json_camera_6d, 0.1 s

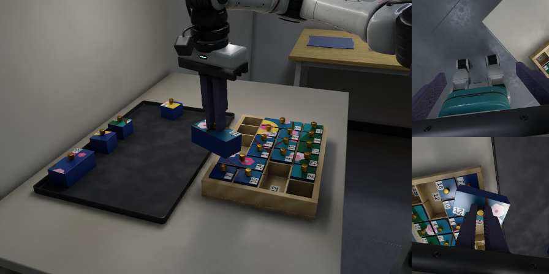R 21 -29 758, 7 82 56, -78 -30 54, 13. L 264 -45 335, 1 88 48, -57 -39 72, 128. Base. Camera 484, -1 -88 -48
{"right": {"position": [0.021, -0.029, 0.758], "rotation": [-0.618, 0.479, -0.624, -0.783, -0.301, 0.545], "gripper": 0.013}, "left": {"position": [0.264, -0.045, 0.335], "rotation": [-0.821, 0.277, -0.499, -0.571, -0.391, 0.722], "gripper": 0.128}, "base": [0.000, 0.000, 0.000]}

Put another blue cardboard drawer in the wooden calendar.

{"right": {"position": [0.057, -0.025, 0.749], "rotation": [-0.817, 0.381, -0.433, -0.566, -0.387, 0.728], "gripper": 0.001}, "left": {"position": [0.265, -0.045, 0.335], "rotation": [-0.821, 0.277, -0.499, -0.571, -0.391, 0.722], "gripper": 0.128}, "base": [0.000, 0.000, 0.000]}
